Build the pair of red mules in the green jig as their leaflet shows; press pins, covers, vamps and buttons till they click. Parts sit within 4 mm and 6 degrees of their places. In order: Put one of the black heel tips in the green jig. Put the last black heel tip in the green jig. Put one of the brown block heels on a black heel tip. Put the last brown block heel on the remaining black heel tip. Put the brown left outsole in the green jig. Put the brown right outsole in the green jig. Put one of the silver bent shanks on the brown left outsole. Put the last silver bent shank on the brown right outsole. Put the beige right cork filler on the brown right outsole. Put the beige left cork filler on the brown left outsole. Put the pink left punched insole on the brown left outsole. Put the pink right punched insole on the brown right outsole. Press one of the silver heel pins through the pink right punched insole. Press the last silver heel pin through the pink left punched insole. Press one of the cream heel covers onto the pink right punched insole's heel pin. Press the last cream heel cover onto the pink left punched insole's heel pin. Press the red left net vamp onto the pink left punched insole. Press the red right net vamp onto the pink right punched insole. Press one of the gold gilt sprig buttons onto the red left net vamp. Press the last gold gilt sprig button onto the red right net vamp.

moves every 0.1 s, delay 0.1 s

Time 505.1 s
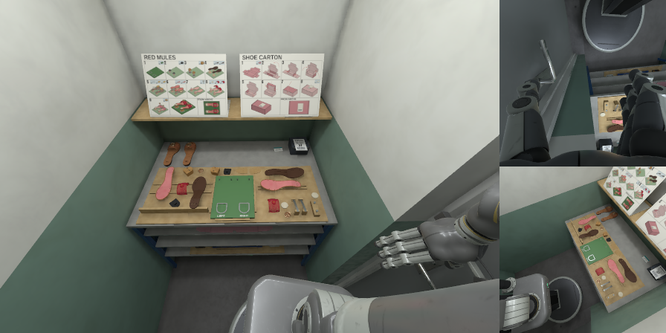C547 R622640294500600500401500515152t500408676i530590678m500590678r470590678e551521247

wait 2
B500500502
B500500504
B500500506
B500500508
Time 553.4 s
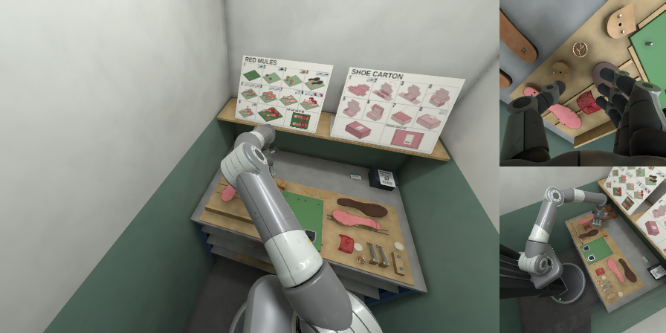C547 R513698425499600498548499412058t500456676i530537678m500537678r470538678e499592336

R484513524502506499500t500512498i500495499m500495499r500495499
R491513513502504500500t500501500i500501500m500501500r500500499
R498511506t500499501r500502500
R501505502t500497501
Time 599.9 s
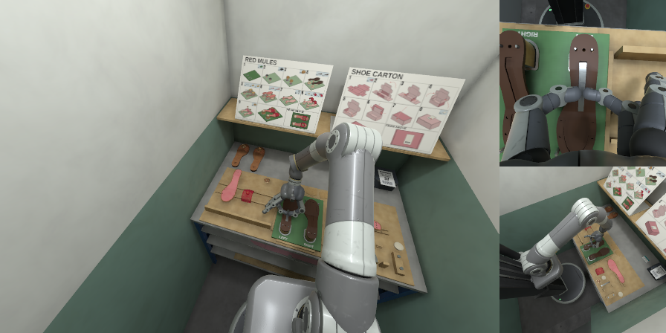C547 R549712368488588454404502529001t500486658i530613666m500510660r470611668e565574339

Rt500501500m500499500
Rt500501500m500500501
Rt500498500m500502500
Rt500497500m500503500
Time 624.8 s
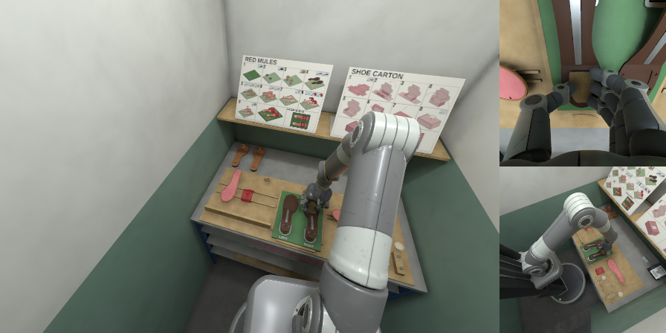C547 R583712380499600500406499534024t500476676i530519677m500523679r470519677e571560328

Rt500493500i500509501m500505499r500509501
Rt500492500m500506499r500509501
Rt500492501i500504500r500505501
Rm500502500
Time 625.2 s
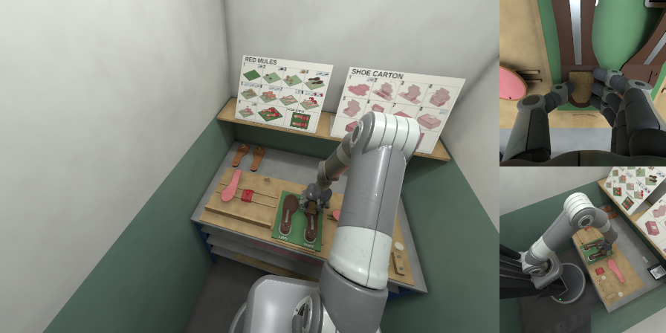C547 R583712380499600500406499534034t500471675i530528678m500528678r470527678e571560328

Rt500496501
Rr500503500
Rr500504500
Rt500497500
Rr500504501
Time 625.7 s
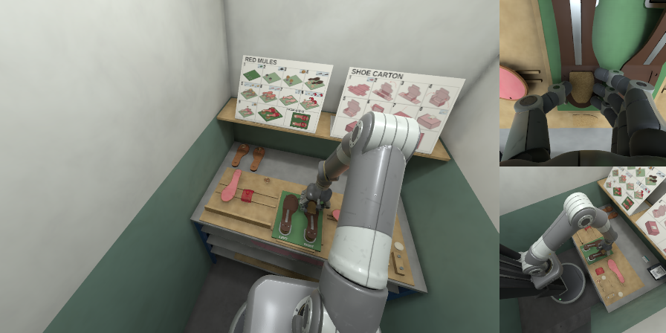C547 R583712380499600499406499534038t500468676i530529678m500529678r470528677e570560328

hold
R500500501t500503500i500496500m500496500r500498501
R500497501501499500500t500504500i500495500m500495500r500496500
R501494502501498500500t500505500i500495500m500495500r500495500
R501495503500497500500t500505500i500495500m500495500r500494500
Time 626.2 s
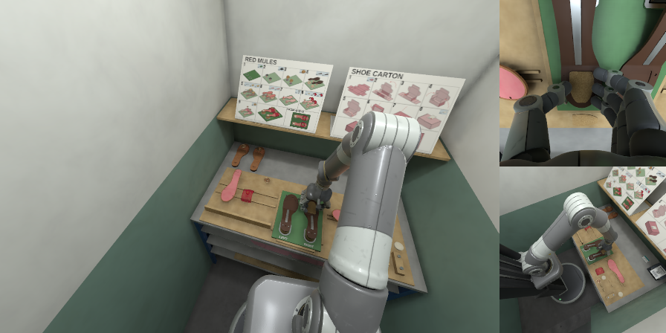C547 R583711380499600500406499533033t500469676i530525678m500526678r470527678e571559327

R501498503500497499500t500505500i500495500m500495500r500495500
Rt500505500i500495500m500495500r500495500
Rt500504500i500495500m500495500r500495500
Rt500504500i500495500m500495500r500495500
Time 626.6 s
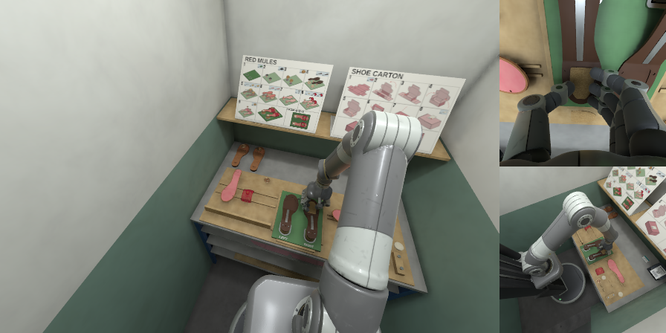C547 R583710381500600500405500530022t500475676i530519678m500520678r470520678e570559327

Rt500504500i500495500m500495500r500495500
Rt500504500i500495500m500495500r500495500
Rt500504500i500495500m500495500r500495500
Rt500504500i500495500m500495500r500495500
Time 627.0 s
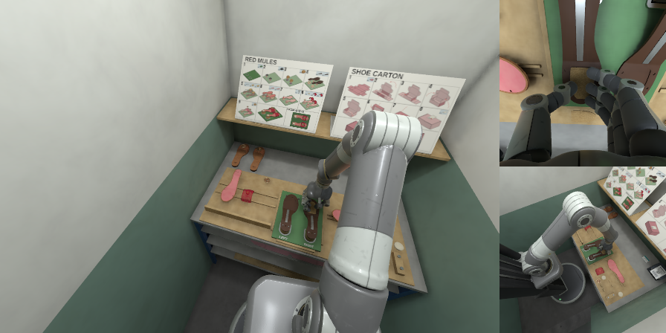C547 R583710381500600500405500530011t500479676i530514678m500514678r470514678e570559327

Rt500504500i500495500m500495500r500494500
R500501500t500504500i500495500m500495500r500494500
R500504500t500504500
R500506500t500504501
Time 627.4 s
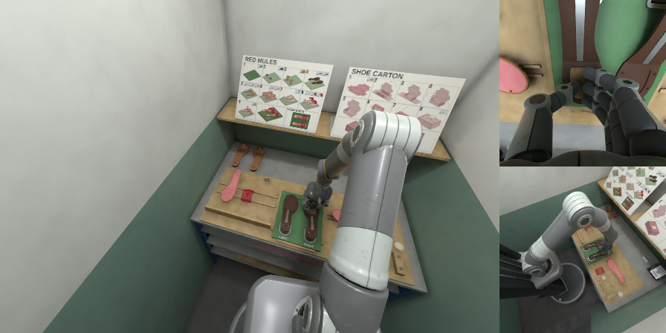C547 R583710381500600500405500530001t500484676i530508678m500508678r470508678e570559328

R500506500t500504500
R500500500t500505500
Rt500502500
Rt500503498i500498499m500497499r500499499
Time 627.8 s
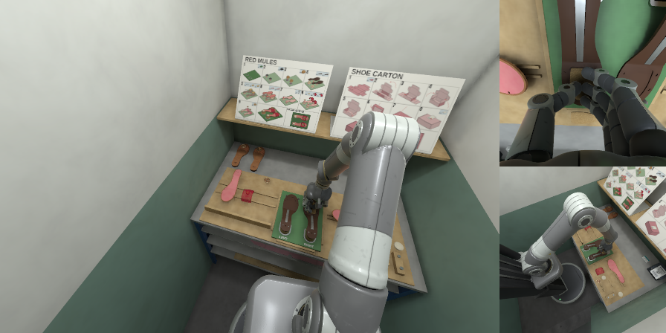C547 R583711381500600501405500530000t500487676i530506678m500508678r470506678e570559328

hold
Rt500503499
hold
Rt500505499m500496499r500499500
R500498499t500515493i500494497m500491496r500494497
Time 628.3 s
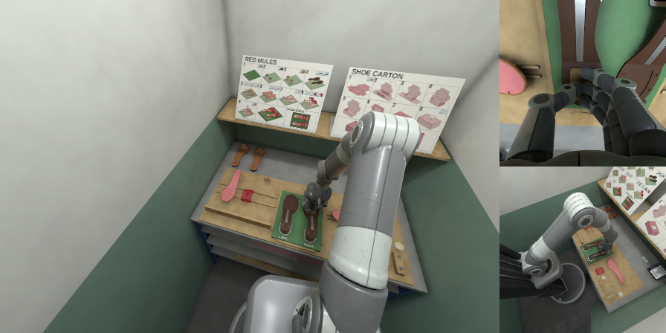C547 R583711381500600500405500530000t500488676i530505677m500508679r470505677e570560328

R500496498t500524487i500488495m500485493r500489495
R500493498t500525485i500488494m500483492r500489494
R500490499r500493497
R500492500t500520488i500498499m500482492r500498499
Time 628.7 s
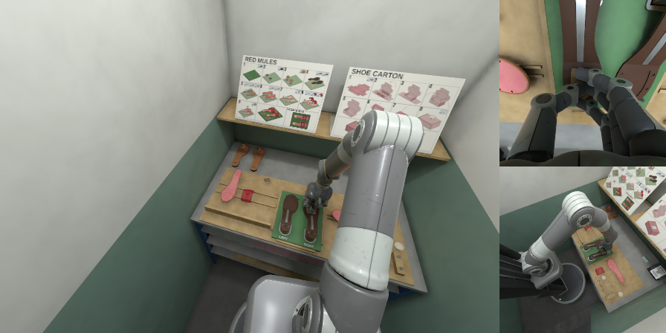C547 R583709380500600500405500530000t500494673i530494672m500510679r470494672e570558327

Rt500520488m500481492r500499500
R500499500
Rt500518489m500482492r500500501
Rt500512493i500504502m500486494r500504502
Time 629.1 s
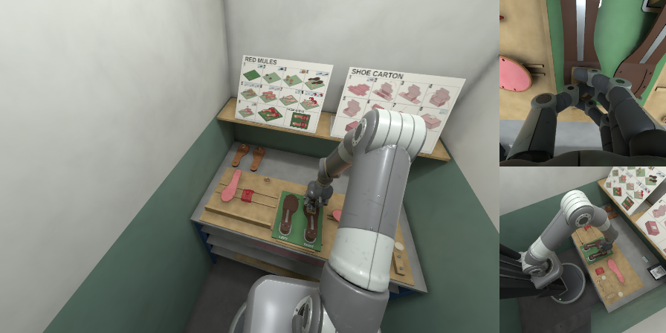C547 R583707380500600500405500530000t500494673i530493672m500511679r470493672e570557326

Rt500506496i500506503m500489496r500506503
Rt500502497i500508503m500492497r500507503
R500502501t500497500i500508504m500495499r500508504
R500505502t500496501i500507503m500497499r500507503
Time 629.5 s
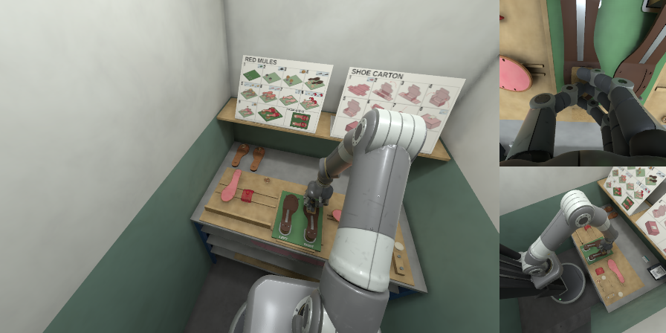C547 R583707380500600500405500530000t500492673i530500675m500510679r470499675e570557326

R501509504
R501509504
R501507502t500505497i500498499m500495498r500498499
Rt500515492i500492497m500490496r500492497
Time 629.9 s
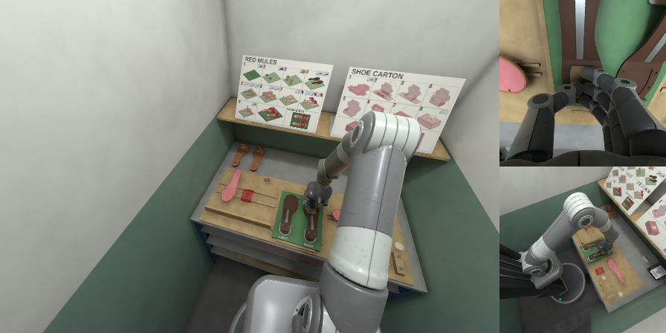C547 R584711382500600500405500530000t500488674i530505677m500509678r470505677e570559328

R500502499t500516491i500491496m500489495r500491496
Rt500509496i500497499m500492497r500497499
R499500498t500501499i500503501m500495498r500503501
R499500497t500495502i500507503m500499500r500507503
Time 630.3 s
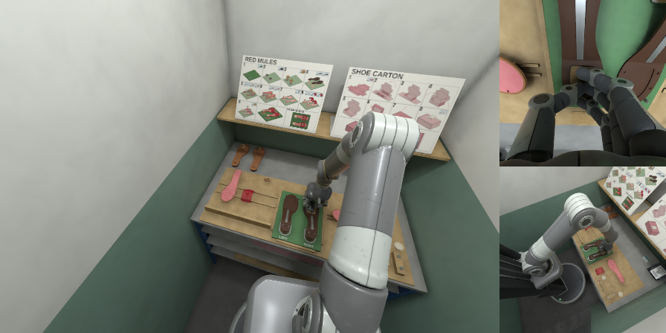C547 R584711381500600500405500530000t500492673i530499675m500510678r470499675e571560328

R499501497i500506503r500506503
Rt500497501
R500500499
R500500499t500510496i500496498m500494498r500496498
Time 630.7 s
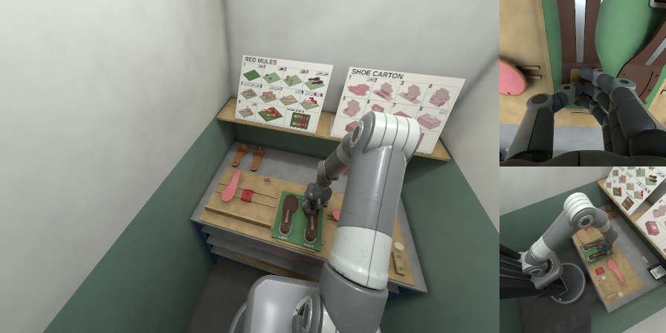C547 R583711380500600500405500530000t500488674i530504678m500509678r470504677e571559328

Rt500519490i500490495m500488495r500491495
R500498500t500523487i500488494m500486494r500488494
R500495500t500514491i500495497m500489495r500495497
R500492500t500507496i500502501m500491497r500502501
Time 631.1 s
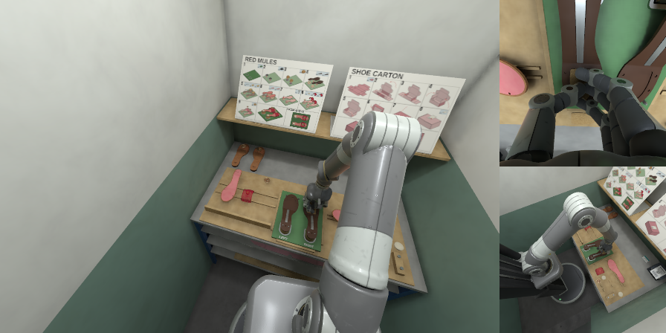C547 R583711380500600500405500530000t500494671i530494673m500511679r470494673e571559328

R500491500t500500499i500507503m500494498r500507503
R500493500t500495501i500509504m500497499r500509504
R500496500t500493502i500508504m500499500r500508504
R500498500i500505502
